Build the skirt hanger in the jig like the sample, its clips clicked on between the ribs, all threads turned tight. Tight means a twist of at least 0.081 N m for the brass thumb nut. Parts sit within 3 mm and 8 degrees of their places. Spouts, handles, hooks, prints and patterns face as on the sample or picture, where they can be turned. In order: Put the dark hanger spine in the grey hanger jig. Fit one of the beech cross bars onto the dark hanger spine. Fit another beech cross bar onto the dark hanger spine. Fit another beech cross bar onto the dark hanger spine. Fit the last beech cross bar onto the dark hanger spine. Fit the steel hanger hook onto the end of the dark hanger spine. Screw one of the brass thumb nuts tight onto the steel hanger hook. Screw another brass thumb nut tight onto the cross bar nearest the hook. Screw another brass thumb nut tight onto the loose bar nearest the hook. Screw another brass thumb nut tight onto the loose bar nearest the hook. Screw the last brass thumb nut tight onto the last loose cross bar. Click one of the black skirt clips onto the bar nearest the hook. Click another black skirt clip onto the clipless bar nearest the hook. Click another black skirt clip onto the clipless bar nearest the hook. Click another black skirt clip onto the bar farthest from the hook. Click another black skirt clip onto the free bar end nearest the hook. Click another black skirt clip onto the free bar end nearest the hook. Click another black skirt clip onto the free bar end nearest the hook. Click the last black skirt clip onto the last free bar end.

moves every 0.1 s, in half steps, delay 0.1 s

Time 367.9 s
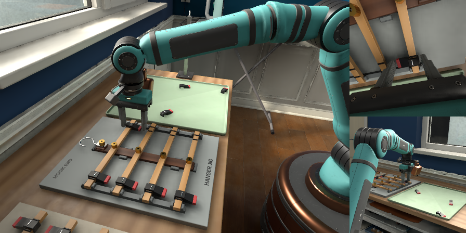C533 R473608401500600500403500525058

R531448536500468500500
R540464545500462500504
R542484550500458500500
R542492551500456500500
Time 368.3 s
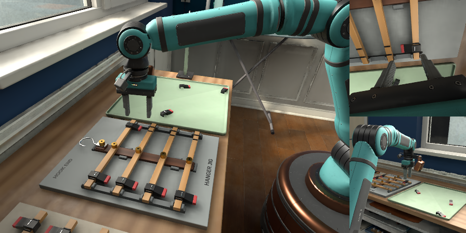C533 R478600407500600500400500505062

R541496547500456500500
R540496546500456500500
R539498545500456500500
R538500546500456500500
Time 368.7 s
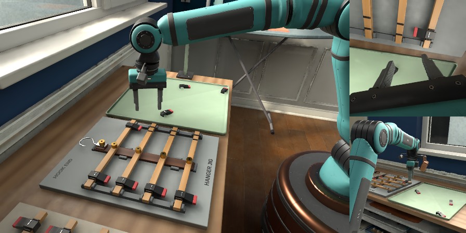C533 R484599414500600500402500481062

R540500546500458500500
R541504548500458500500
R542508546502458501500
R541512547502458501500
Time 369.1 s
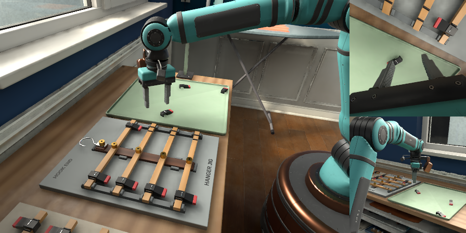C533 R491600423500600499410500455062

R536518542500464500500
R530524535500470500500
R521526521500478500500
R511522512500486500500
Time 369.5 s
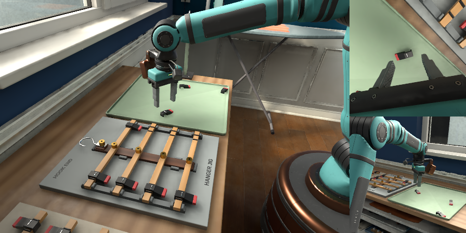C533 R497603430500600500423500436062

hold
hold
R503498500
hold
